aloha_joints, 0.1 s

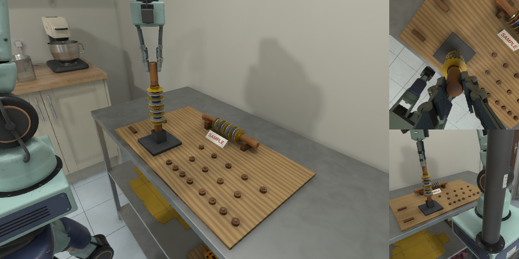R joints -15 8 1 96 0 76 139, 445 121 326, 0 0 -100, 84 -54 0, 25. Torso joints 394. Base. Camera 92 -548 510, 54 68 -50, 79 -62 1
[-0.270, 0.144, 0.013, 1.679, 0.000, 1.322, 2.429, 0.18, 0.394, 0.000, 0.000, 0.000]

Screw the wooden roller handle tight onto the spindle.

[-0.270, 0.144, 0.013, 1.679, 0.000, 1.322, 2.429, 0.26, 0.394, 0.000, 0.000, 0.000]
